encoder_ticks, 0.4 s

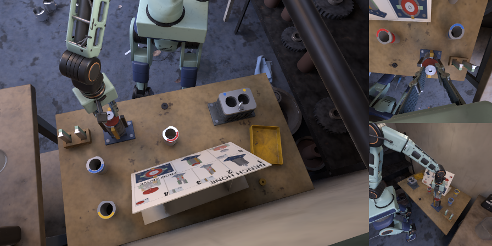R joints 23 24 4 109 -2 47 -57, 464 -148 999, 1 0 -100, 64 -76 0, 31. Torso joints 403. Base. Camera 755 71 1765, -35 4 -94, -7 100 7
2305,2321,2098,3289,2024,2578,1396,31,403,0,0,2048

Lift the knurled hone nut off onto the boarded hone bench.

2305,2317,2098,3289,2023,2581,1393,26,403,0,0,2048
